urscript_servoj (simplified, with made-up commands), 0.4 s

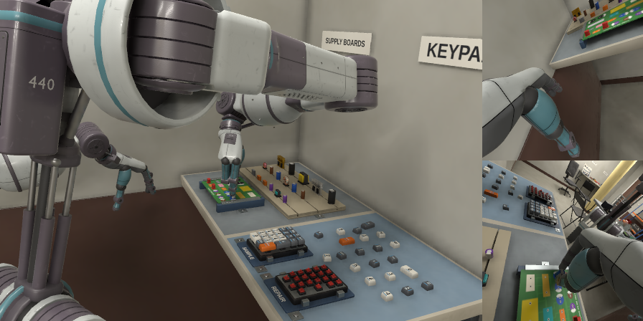R joints 93 16 -102 90 109 -100 -130, 525 27 61, -2 -1 -100, -91 -42 2, 1, tips 21 42 153, 24 72 155, 9 55 79. L joints -14 36 6 135 20 -64 22, 425 339 -13, 5 2 -100, -100 2 -5, 119, tips 21 14 152, 30 -130 154, 6 -130 154. Torso joints 534. Base. Camera -410 -621 528, 79 52 -32, 56 -83 2
right: servoj([1.6302, 0.2777, -1.7756, 1.5682, 1.8946, -1.7452, -2.2674])
right: rq_move(252)
right: set_thumb([0.021, 0.042, 0.153])
right: set_index([0.024, 0.072, 0.155])
right: set_middle([0.009, 0.055, 0.079])
left: servoj([-0.2390, 0.6367, 0.1041, 2.3497, 0.3561, -1.1257, 0.3817])
left: rq_move(0)
left: set_thumb([0.021, 0.014, 0.152])
left: set_index([0.030, -0.130, 0.154])
left: set_middle([0.006, -0.130, 0.154])
set_torso([0.534])
set_base([0.000, 0.000, 0.0000])

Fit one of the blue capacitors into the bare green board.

right: servoj([1.6255, 0.2768, -1.7766, 1.5650, 1.8897, -1.7431, -2.2695])
right: rq_move(248)
right: set_thumb([0.021, 0.041, 0.153])
right: set_index([0.024, 0.073, 0.155])
right: set_middle([0.009, 0.055, 0.080])
